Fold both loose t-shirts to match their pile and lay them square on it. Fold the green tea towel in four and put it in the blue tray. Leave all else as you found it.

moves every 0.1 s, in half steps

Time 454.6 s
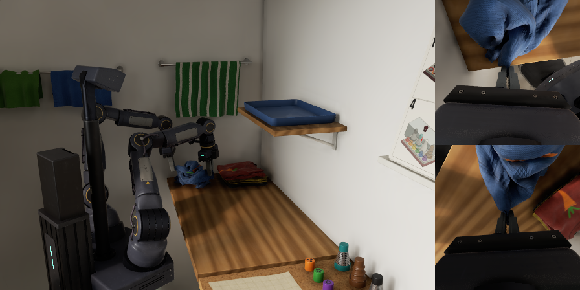C516 R486654683510599507546489588004e417607637 L441655705516599504496505400004e363581673

R494454437509510491500 L501448472505518492500
R494452437507510491500 L503450472505518492500
R494452439505510490500 L503452472505520492500
R494452441507510491500e465490470 L503450474505520490500
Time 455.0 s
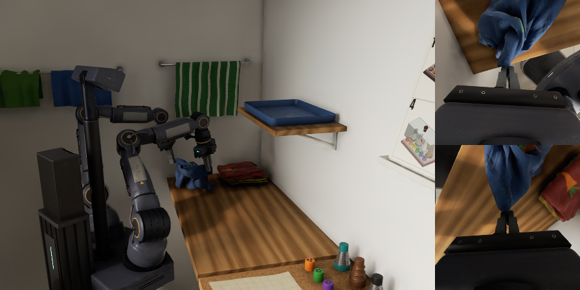C516 R485644670517598512551481584004e408602628 L442644700522597505483509402004e356581670

R496454443507510491500 L500450476507518491500
R495452445507512493500 L502450476507516493500
R495450445509512493500 L503450474509516493500
R495452445509512491500 L502452476509516493500
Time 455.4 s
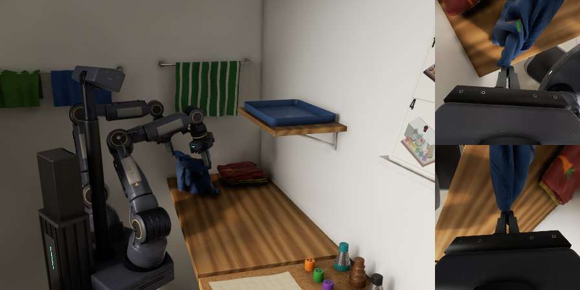C516 R484633658524596517557472578004e401600621 L442633695529595508472516405004e351581669

R496452443509512491500 L502450476509518493500
R496452443507512491500 L502452476507518491500
R498452443507512493500e478510496 L502452476507518491500
R496452443507514491500e481518508 L503452474509516493500
